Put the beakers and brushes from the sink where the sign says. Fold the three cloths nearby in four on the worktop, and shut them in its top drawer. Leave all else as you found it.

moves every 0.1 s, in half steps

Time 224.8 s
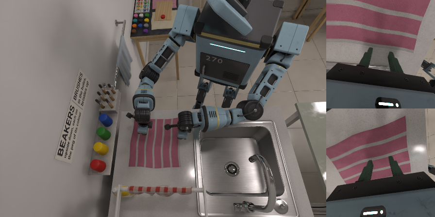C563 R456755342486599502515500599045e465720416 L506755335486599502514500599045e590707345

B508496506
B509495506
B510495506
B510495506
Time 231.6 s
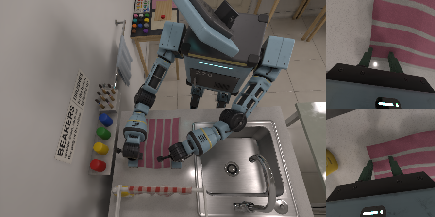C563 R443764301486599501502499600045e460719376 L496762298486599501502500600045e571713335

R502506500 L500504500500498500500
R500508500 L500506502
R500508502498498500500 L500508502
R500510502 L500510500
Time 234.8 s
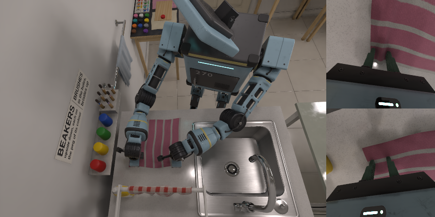C563 R443768303486599500501500600033e460722378 L496765300486599500501500600031e571715336

R499506506 L501506506
R499506504500500500496 L501506506502500500495
R499506504 L499506504
R499506504500500500495 L499506504502500500496
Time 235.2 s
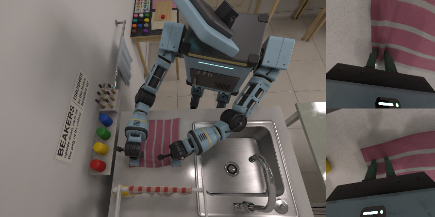C563 R443768304485599500501500600023e460723379 L496765301486599500501500600022e572716336

R501506506 L501506506
R499506506500500500496 L501506506500500498495
R499506506 L501506504
R499506506500500498496 L501506504502500500496
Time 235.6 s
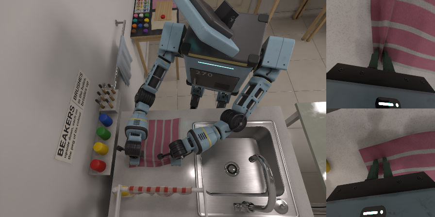C563 R443768305485599500501500600014e459724380 L496765302487599499501501600014e572716336

R499506506 L501506504
R499506504500500500497 L501506504500500500497
R501506506 L501506506
R501506506500502500497 L501506506502498498497
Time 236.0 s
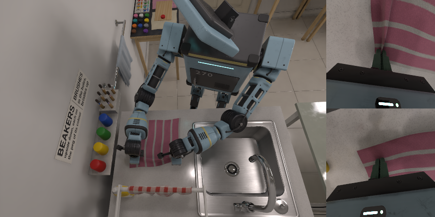C563 R443768306486599500501500600002e458725381 L496765303486599499502501600003e573717336

hold
R499506504500500500500 L499506504
L499506504500500500500
hold
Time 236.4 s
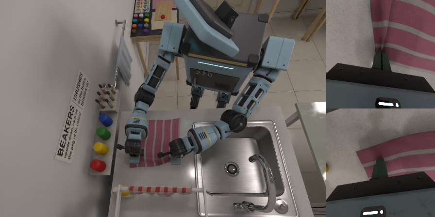C563 R443768306486599500501501600000e458726382 L496765303487599500501500600002e573718336

L500506500500500500504
hold
L500506500502500500500
hold
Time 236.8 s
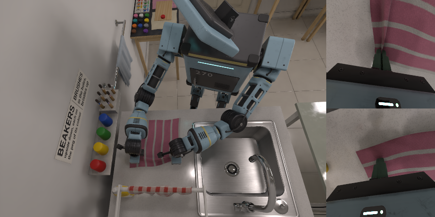C563 R443768306486599500501501600000e458726382 L496765304486599500501501600002e573718336

hold
R498502502
R498498502502500500514
R498494500502500500510
R499492496502500500520
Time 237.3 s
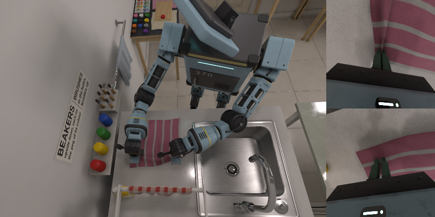C563 R443768307486599500501500600010e458725382 L496765304486599500501500600002e573718336

R500494492
R501498488500500500513
R501500488
R501500488500500500510
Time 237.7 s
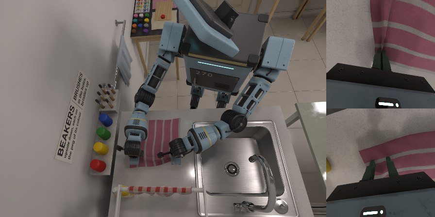C563 R443767305486599501501499600032e459723380 L496765304486599500501500600002e573718336

R499500487
R499500487500500500504
R498502489
R500502490
